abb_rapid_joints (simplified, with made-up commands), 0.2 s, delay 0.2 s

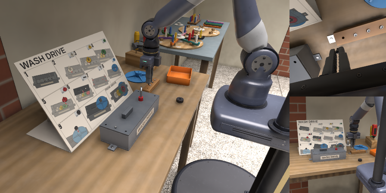R joints -9 34 98 0 48 9, 463 67 76, -1 0 -100, 0 -100 0, 8. Torso joints 496. Base. Camera 154 855 493, 33 -79 -51, -91 -41 4
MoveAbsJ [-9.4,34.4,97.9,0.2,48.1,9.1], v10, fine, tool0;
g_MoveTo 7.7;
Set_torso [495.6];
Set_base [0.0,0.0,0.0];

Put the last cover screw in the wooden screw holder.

MoveAbsJ [-6.8,36.6,96.5,-0.2,47.1,6.8], v60, fine, tool0;
g_MoveTo 0.0;
Set_base [0.0,-0.1,0.0];
